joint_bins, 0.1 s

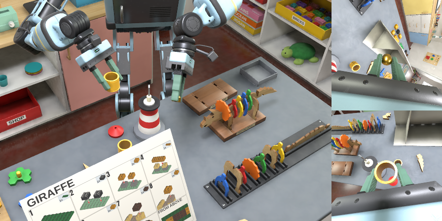R joints 71 35 -34 113 -122 80 5, 565 -140 241, 49 50 -72, 71 -70 0, 47. L joints 134 17 -115 81 -109 44 143, 704 45 286, 68 -21 -70, 61 -35 71, 24. Torso joints 415. Base. Camera 1559 -94 1064, -72 9 -69, 11 99 2

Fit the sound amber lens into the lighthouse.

130 127 127 131 131 131 128 95 128 128 128 128 128 128 128 0 128 128 128 128
